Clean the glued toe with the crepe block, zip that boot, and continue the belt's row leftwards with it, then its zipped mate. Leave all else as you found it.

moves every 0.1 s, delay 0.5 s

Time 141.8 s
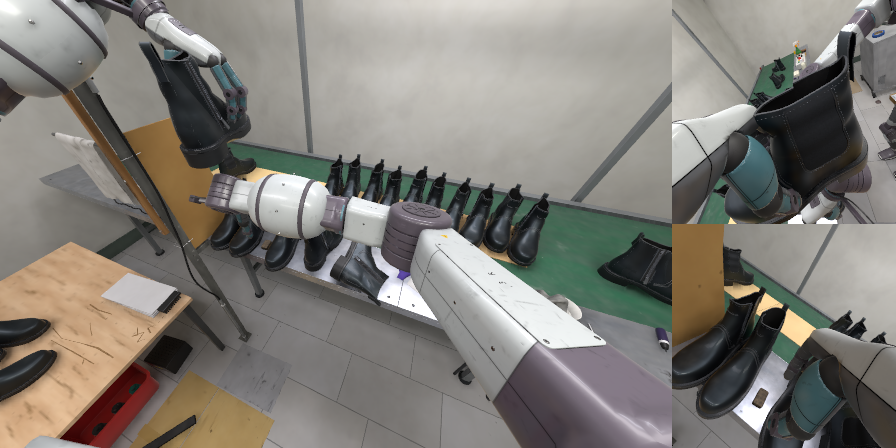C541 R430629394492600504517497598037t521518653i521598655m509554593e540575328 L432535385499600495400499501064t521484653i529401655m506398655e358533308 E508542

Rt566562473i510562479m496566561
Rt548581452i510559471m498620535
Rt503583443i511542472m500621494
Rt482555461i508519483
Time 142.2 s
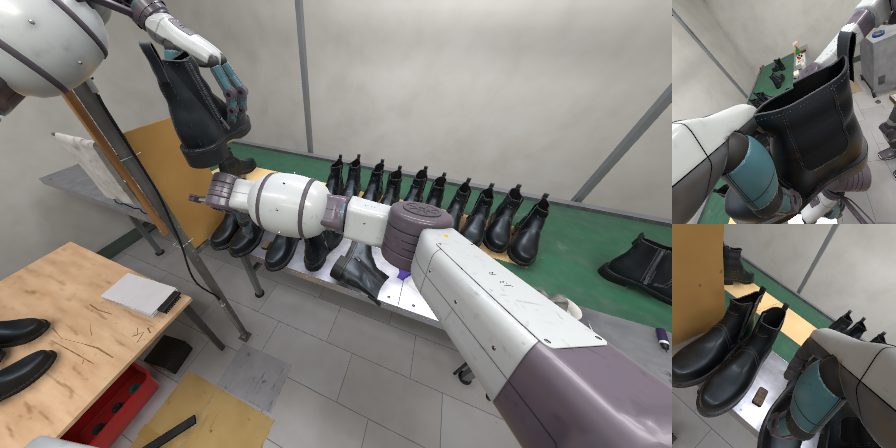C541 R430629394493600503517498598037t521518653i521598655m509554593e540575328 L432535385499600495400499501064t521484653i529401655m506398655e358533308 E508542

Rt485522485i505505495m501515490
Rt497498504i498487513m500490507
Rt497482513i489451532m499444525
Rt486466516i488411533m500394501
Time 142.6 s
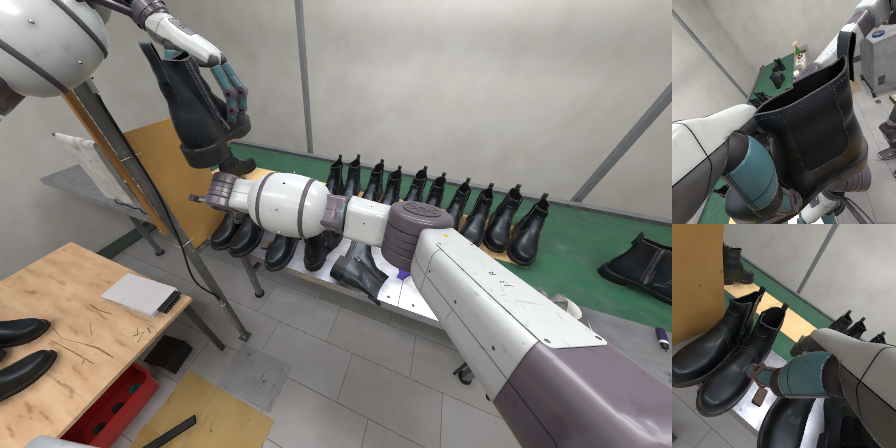C541 R430629394493600503517498598041t590573631i529656638m505614656e540575328 L432535385499600495400499501064t521484653i529401655m506398655e358533308 E508542

Rt470452509i493404518m502387457
Rt459449495m503429442
Rt470461492i502471496m502476457
Rt483481493i500493498
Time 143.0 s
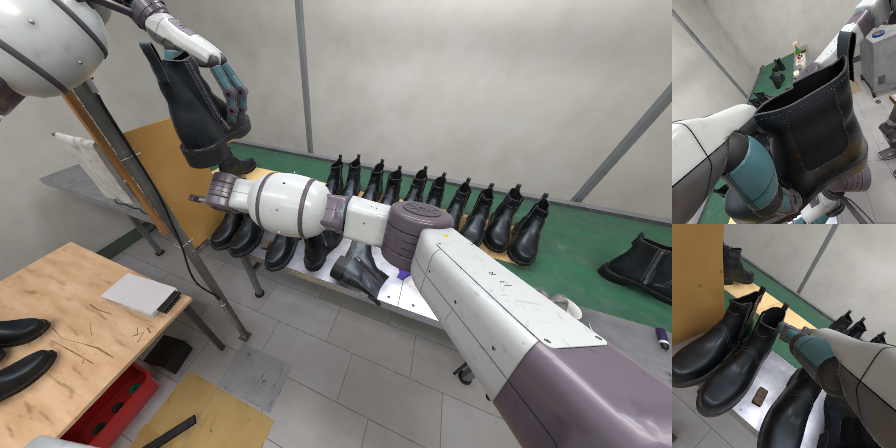C541 R430629394493600503517498598031t578624594i536672625m506680635e540575328 L432535385499600495400499501064t521484653i529401655m506398655e358533308 E508542

Rt491495494i501495499m500498494
R502499498500500501500t494499497
R514495490500504510500t497499497i501495499e531507500
R528490481500508521500i500498499e558516497
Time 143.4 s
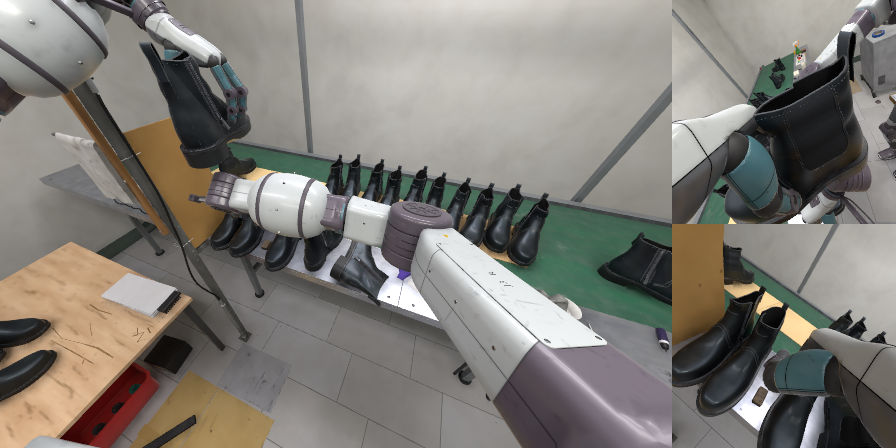C541 R430629394493600503517498598000t550578608i524572657m508558609e540575328 L432535385499600495400499501064t521484653i529401655m506398655e358533308 E508542

R538486477500510526500t499500498i500498499e571526491
R542484477500510526500t499501498e570532483
R545482480499510526500i500501500e569533477
R547478484499510527500e568531471
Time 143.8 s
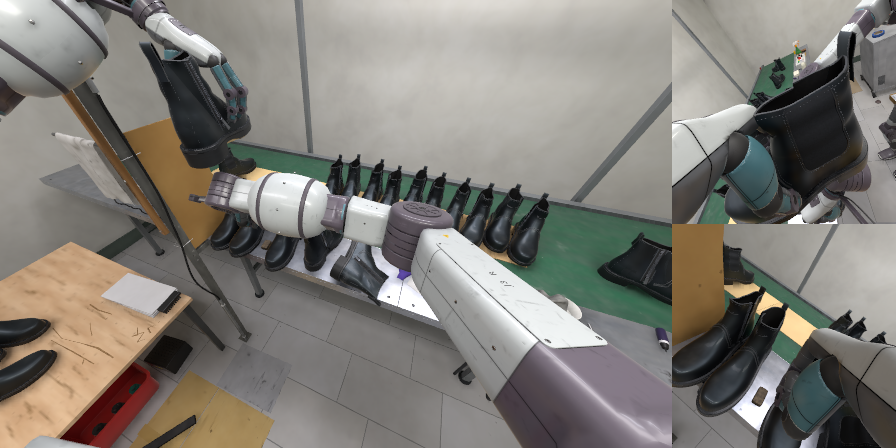C541 R430629394492600503517498598000t533556603i525563655m508554593e541576328 L432535385499600495400499501064t521484653i529401655m506398655e358533308 E508542

R549476487500510527500e566530465
R552474488500510526500e563529461 L502501500
R554473488500510526500e559527457 L516513502500502499500
R554475488500510527500e554526453 L531528505499503497500
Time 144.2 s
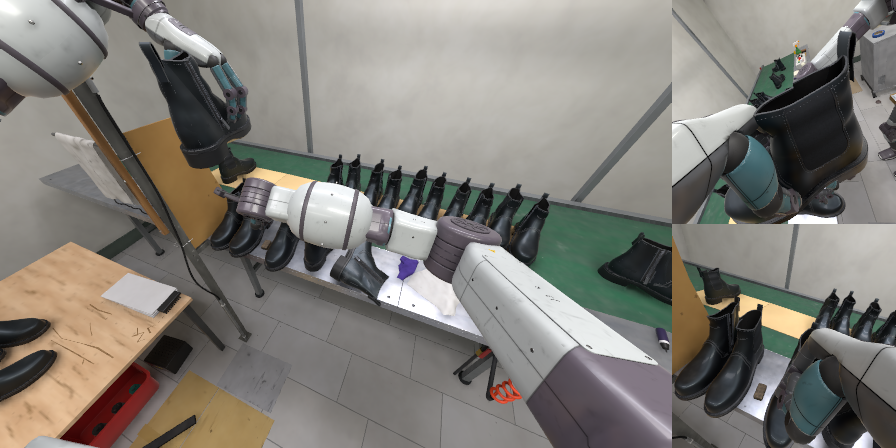C541 R442623385460591507530505595000t530553601i526559653m508554593e567585324 L432535385499600495400499501064t521484653i529401655m506398655e358533308 E508542

R553475489500510527500e549525450 L538535507499504497500
R552474490500510525500e544521449 L538534507499504497500
R551475491500509522500e540514452 L536534506499504496500
R549476493500507519500e537507457 L536534505499504496500
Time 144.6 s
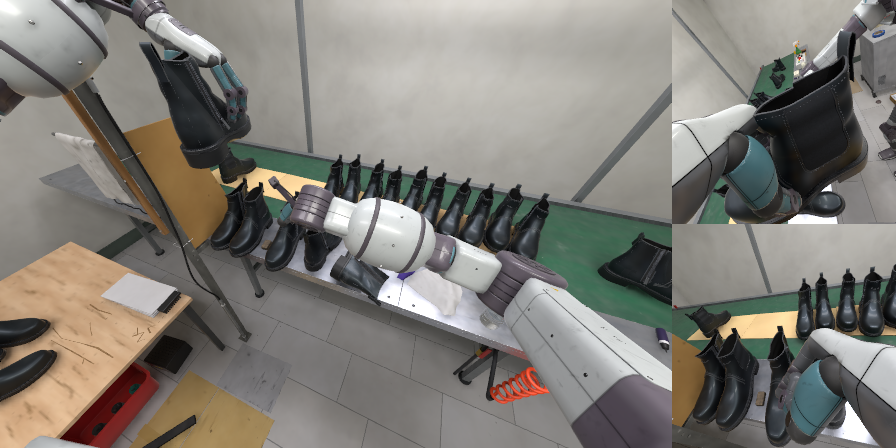C541 R462611379430570516539518590000t530554600i526559653m508554593e596598310 L433535385499600495400499501064t521484653i529401655m506398655e358533308 E508542

R548478496501506516500e535502461 L536535506500504496500
R544479498501505513500e530497467 L537534507500504496500
R528488499500502508500 L536534506499504496500
L537532505499503496500
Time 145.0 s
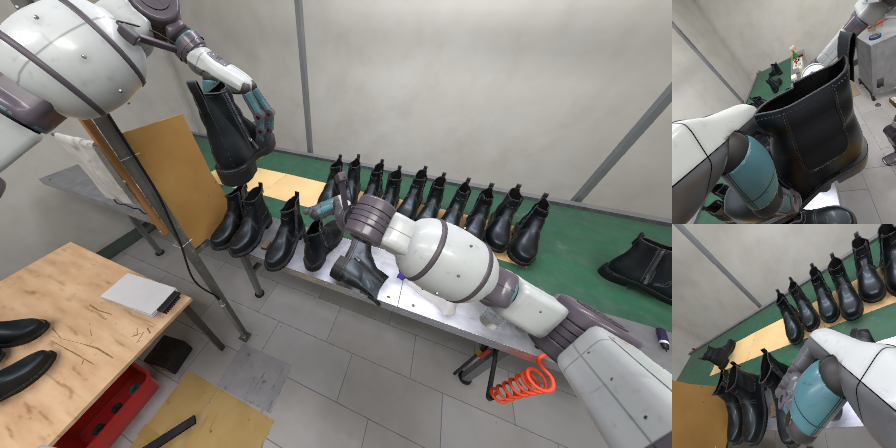C541 R483599375413540528543534584000t530554600i526559653m508554593e616608290 L447549388503600494400503506064t521484653i529401655m506398655e362538312 E508542

L535525502500502497500
L534517499500502498500e515508511
L534508495e514503510
R501499499 L532504493e512503509
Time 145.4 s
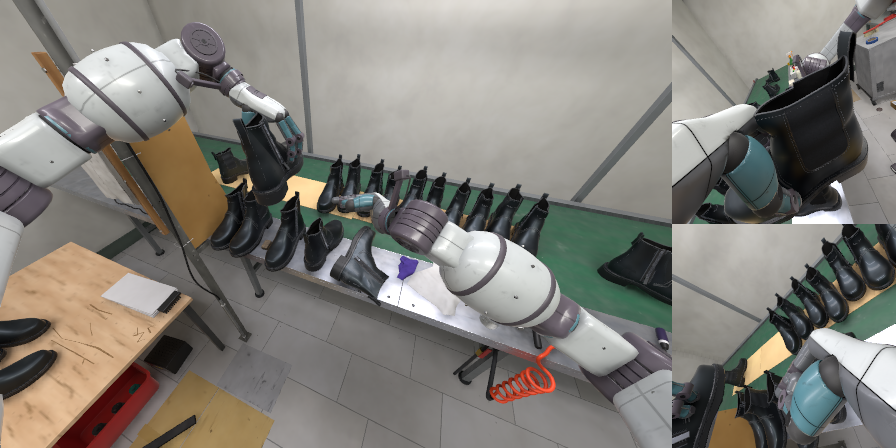C541 R504588374409518537541544580000t530554600i526559653m508554593e631609274 L463565391508599492401509512064t521484653i529401655m506398655e368546319 E508542

L520501495e507502504
Le502501501
L499498501
L498500500
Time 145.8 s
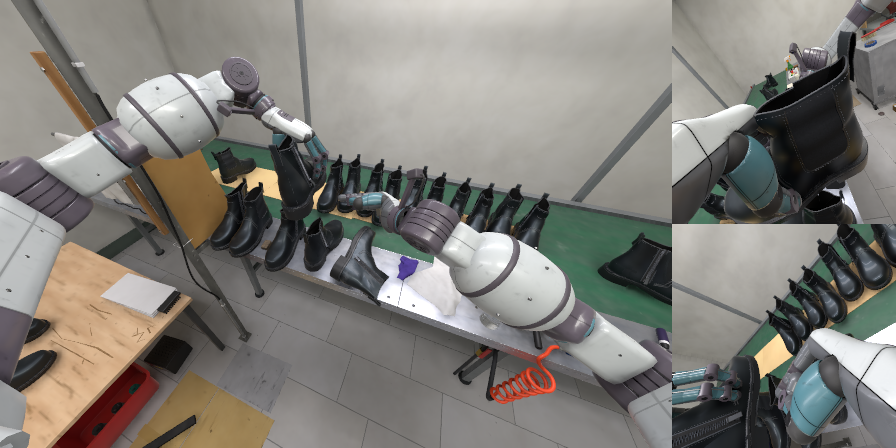C541 R506587374408516537540545580000t530554600i526559653m508554593e633608271 L479577391512599491402513516064t521484653i529401655m506398655e376552324 E508542

hold
hold
R502499499 L502498499
R502499499 L502497499
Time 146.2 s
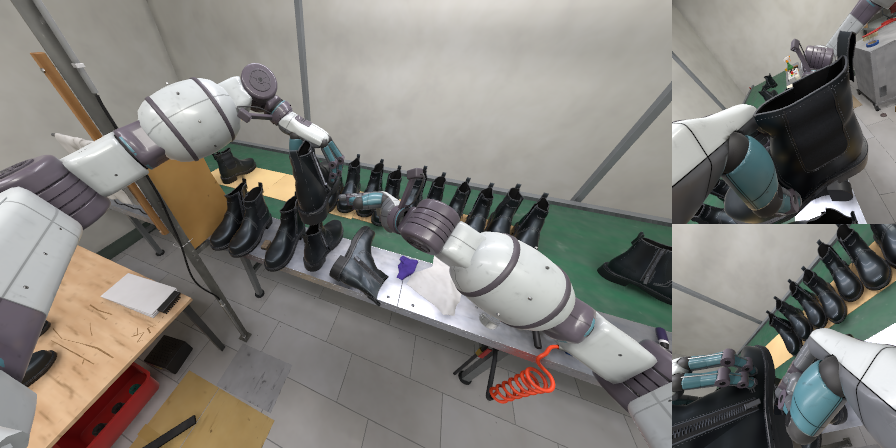C541 R506587374408516537540545580000t530554600i526559653m508554593e633608272 L488578390512599491402513516064t521484653i529401655m506398655e379553327 E508542

hold
hold
hold
hold
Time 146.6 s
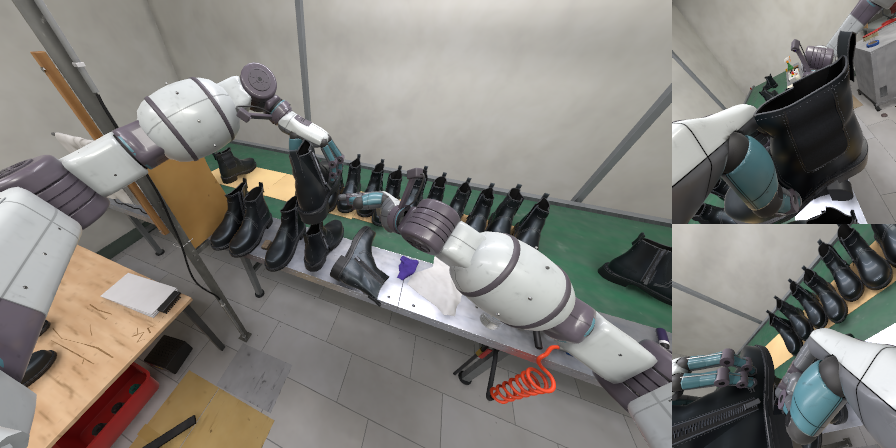C541 R506587374408516537540545580000t530554600i526559653m508554593e633608272 L488578390512599491402513516064t521484653i529401655m506398655e380553327 E508542

R494497502
R487494504
R483492505
R484492505500501500500
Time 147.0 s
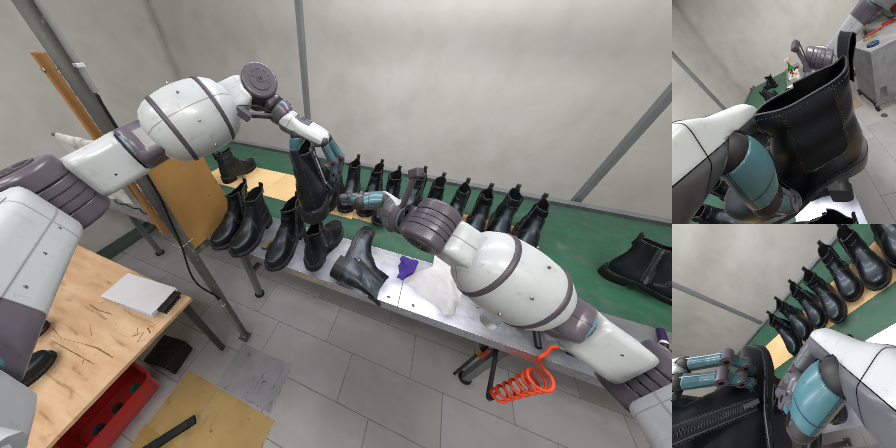C541 R506587374408516537540545580000t530554600i526559653m508554593e633608272 L488578390512599491402513516064t521484653i529401655m506398655e380553327 E508542

R489491502
R493489498
R493484496e497493511
R493479496i500502501
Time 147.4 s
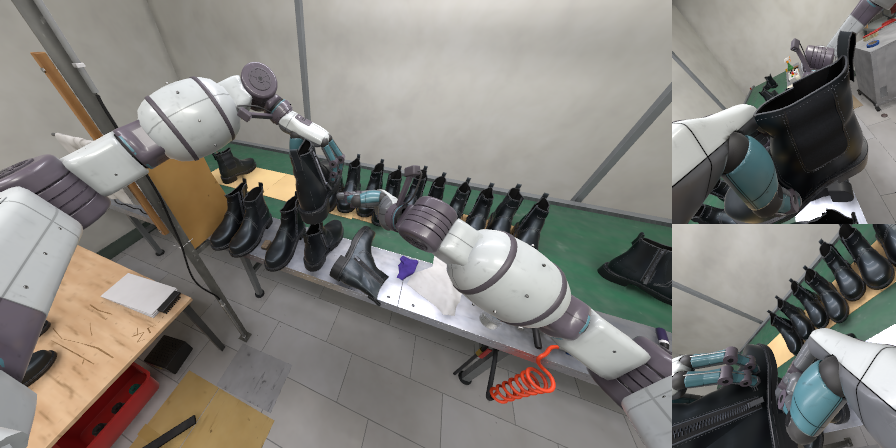C541 R504585375408516537540545580000t530554600i526559653m508554593e631608274 L488577390512599491402513516064t521484653i529401655m506398655e380553327 E508542

R492476496
R492477496i500501500
R493477496i500499500 Lt505463493i500521497
R493476495i500498499e495488514
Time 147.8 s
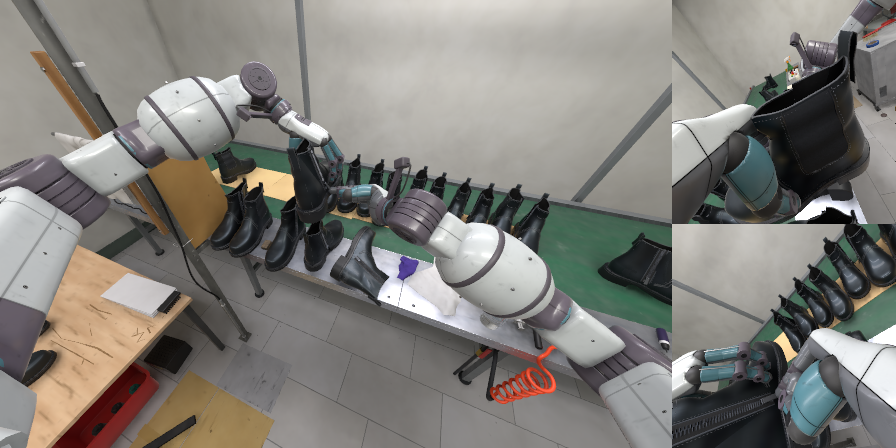C541 R500582375409516538541545580000t530554600i526560654m508554593e627609279 L488577390512599491402513516064t519485653i530402654m506398655e380552327 E508542

R494477495e496487514
R494476496i500498499e495488514
R494478496i501495498e494490514
R493478496i501495499e494489514
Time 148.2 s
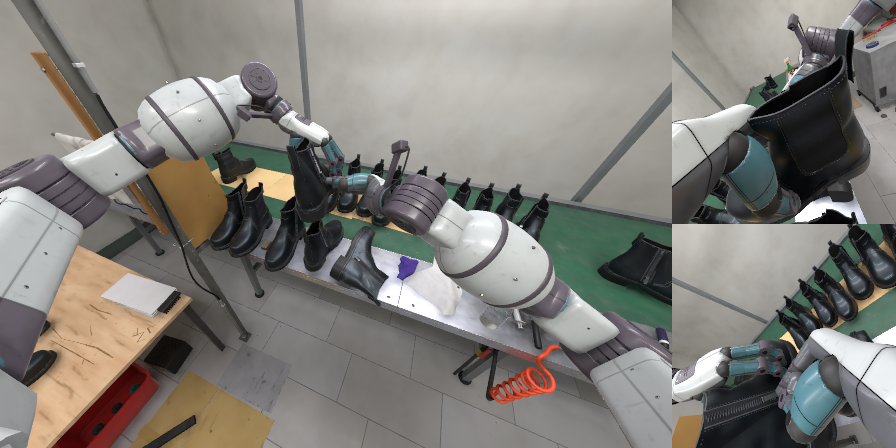C541 R497573374409516538541545580000t530555600i526562654m508554593e624606284 L488577390512599490402514516064t519485653i530403654m506398655e380553327 E508542

R495483497
R497487498i500496499
R498492499i500496499
R501496499
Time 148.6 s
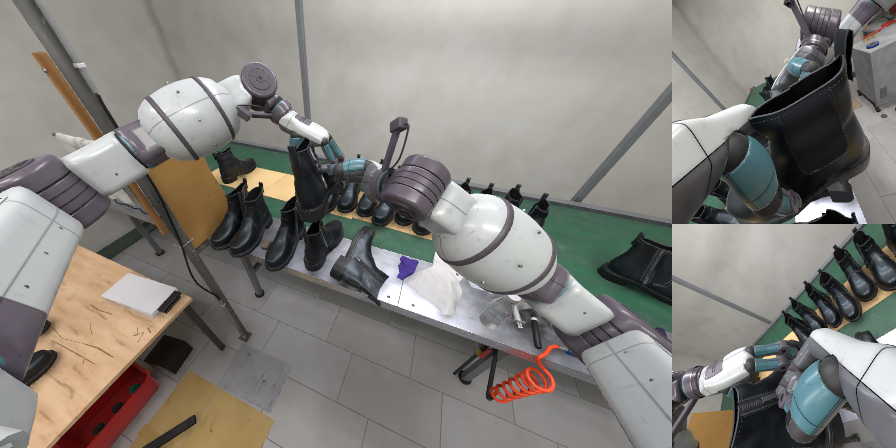C541 R494563373409516538541545580000t530555600i526562654m508554593e622601290 L488578390512599490402514516064t520485653i530402655m506398655e380553327 E508542

R513500498 Lt505463492i499521496
R525504497i501495498
R532507498i500498499e528498475
R531506497i500501500e527496476
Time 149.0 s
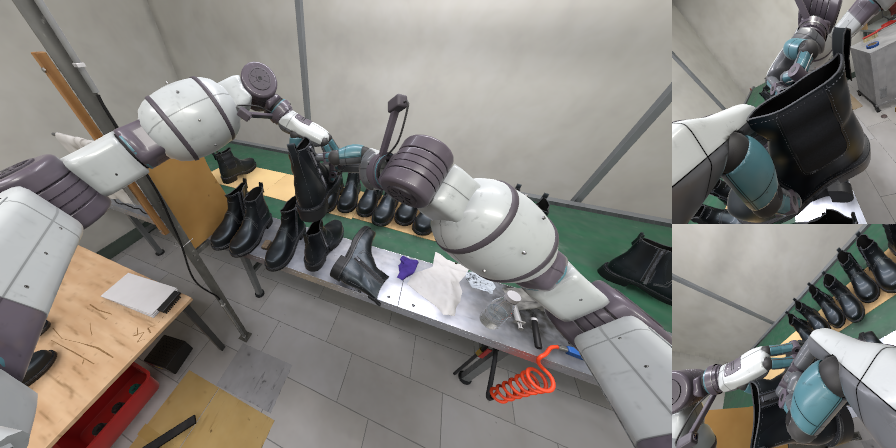C541 R492556371409516538541545579000t530555600i525563655m508554593e620598295 L488577390512599490402514516064t520485653i530402655m506398655e380553327 E508542

R519503498
Ri500502501
hold
Ri500501500
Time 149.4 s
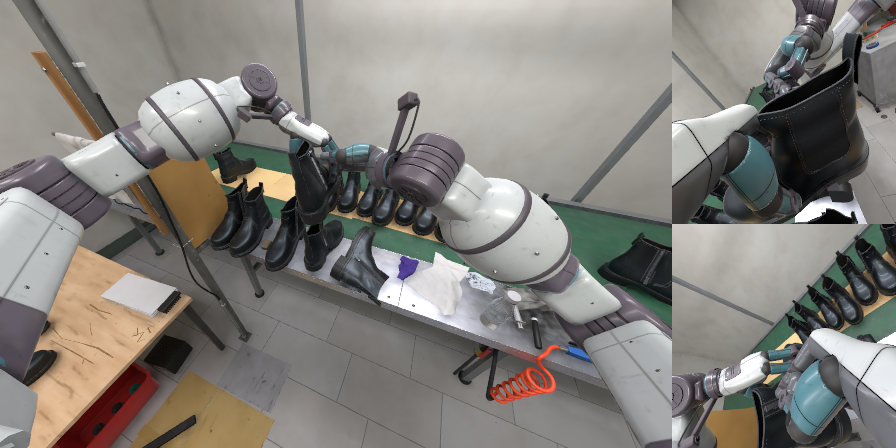C541 R497556371409516538541545580000t530554600i526559653m508554593e625597291 L488578390512599490402514516064t521484653i530402655m506398655e380553327 E508542

hold
hold
R501500498
hold
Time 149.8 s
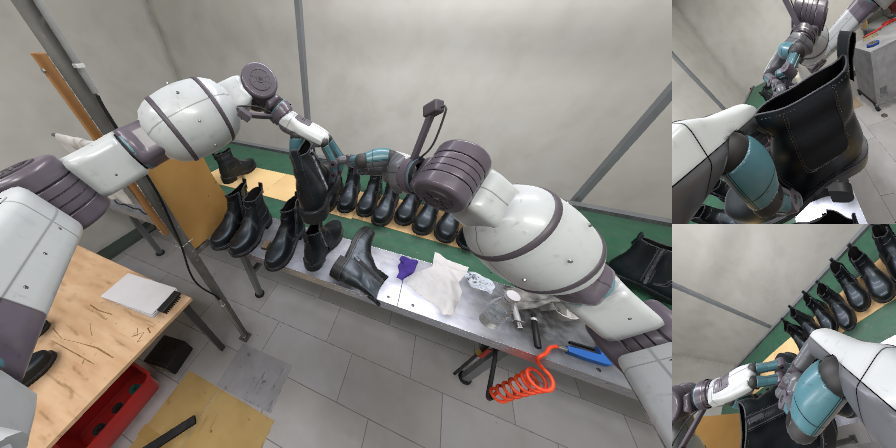C541 R505558370409516537540545580000t529554600i526559653m508554593e631596285 L488577390512599491402513516064t522484653i530402655m506398655e379553327 E508542

R500501499
hold
R500500500
hold
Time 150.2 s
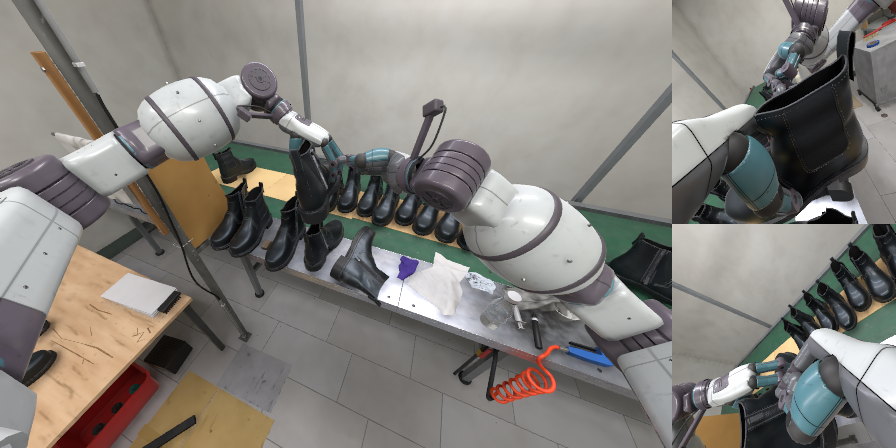C541 R505558370409516537541545580000t529554600i526559654m508554593e632596285 L488578390512599491402513516064t522484653i530402655m506398655e380553327 E508542

Lt502464493 B503499499
B512496495
B525492490
B538489484
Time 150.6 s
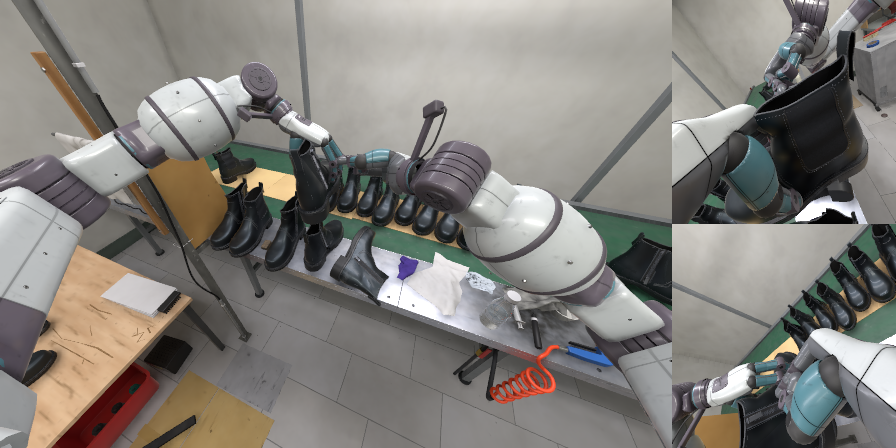C541 R505558370409516538541545580000t529554600i526559653m508554593e632597284 L488578390512599491402513516064t522484653i530402655m506398655e380553327 E508542

B549485480
B556483478
B560482477
B559482476
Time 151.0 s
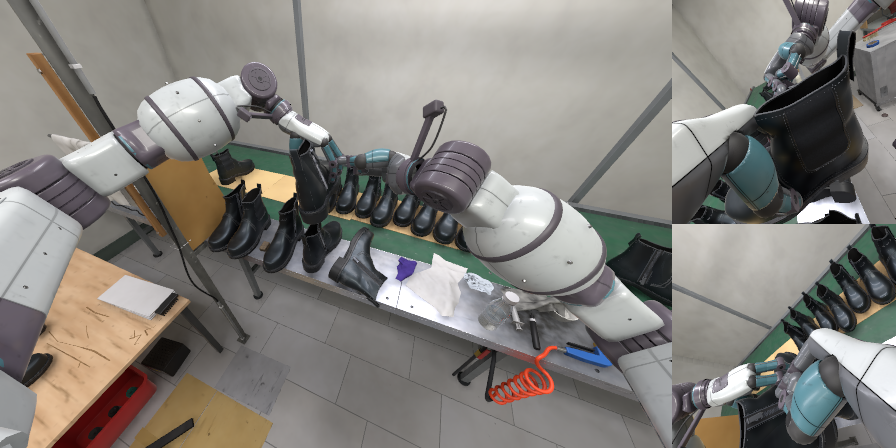C541 R505557370409516538541544580000t529554600i526559653m508554593e632597286 L488577390512599491402514516064t522484653i530402655m506398655e380553327 E508542

B556483477
B549485480
B541487484
B530491488
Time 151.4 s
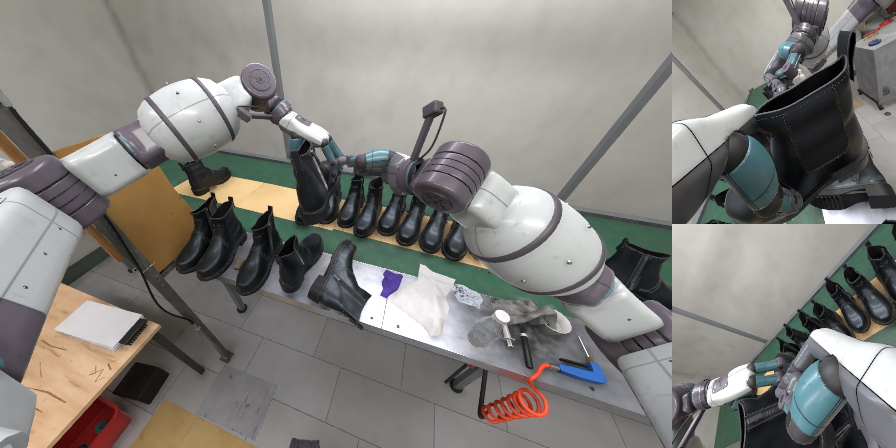C541 R505558370409516538541545579000t529554600i526559653m508554593e630597282 L488578389512599491402513516064t522484653i530402655m506398655e377553322 E508542

R498498496500500500500 B517495493
R497497494
hold
hold
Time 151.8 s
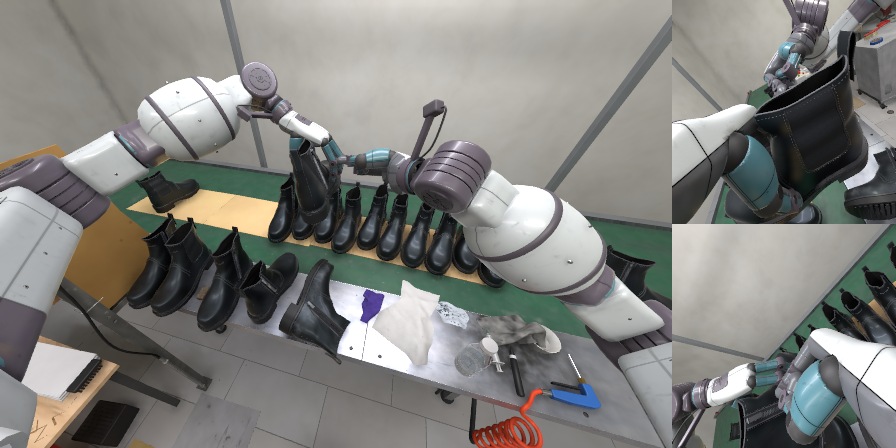C542 R505558370409516537540545580000t529554600i526559653m508554593e630597282 L488578389512599490402513516064t522484653i530402655m506398655e378552323 E508542

hold
hold
L502501503500500500500
L501498501
